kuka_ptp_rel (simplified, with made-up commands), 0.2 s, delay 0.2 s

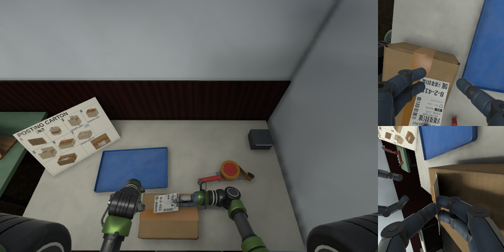R joints -10 -16 76 105 -88 60, 289 49 153, -2 89 -46, 0 -46 -89, 0, tips 0 -12 146, 12 1 145, -12 1 145. L joints -8 -38 131 -14 -55 -158, 289 212 200, 0 0 -100, 99 17 0, 45, tips 0 32 146, 12 -30 147, -12 -31 147. Torso joints 783. Base. Head 0 55. Camera 103 0 1018, 57 0 -82, 0 -100 0

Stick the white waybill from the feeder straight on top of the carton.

R: PTP_REL {A1 -0.85, A2 -0.81, A3 2.82, A4 -4.53, A5 3.15, A6 2.71}
L: GRIP(44.5)
